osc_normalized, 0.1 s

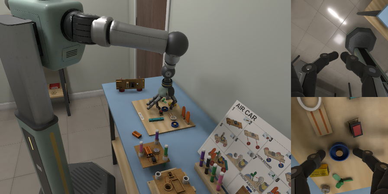R 450 -394 30, 0 0 -100, -65 76 0, 52, tips 0 -37 145, 23 102 129, 0 33 146, -23 101 131. L 376 412 397, 0 0 -100, 0 -100 0, 3, tips 0 11 145, 23 -101 131, 0 -9 146, -23 -101 131. Base. Camera -479 -930 743, 69 51 -52, 60 -80 2

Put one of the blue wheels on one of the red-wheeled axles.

[0.000, -0.003, -0.005, 0.000, 0.000, 0.000, 0.30, 0.000, 0.030, -0.007, 0.000, -0.008, 0.008, 0.000, -0.042, -0.007, 0.000, 0.000, 0.000, 0.000, 0.000, 0.000, 0.000, 0.000, 0.000, 0.95, 0.000, 0.000, 0.000, 0.000, 0.000, 0.000, 0.000, 0.000, 0.000, 0.000, 0.000, 0.000, 0.000, 0.000, 0.000]
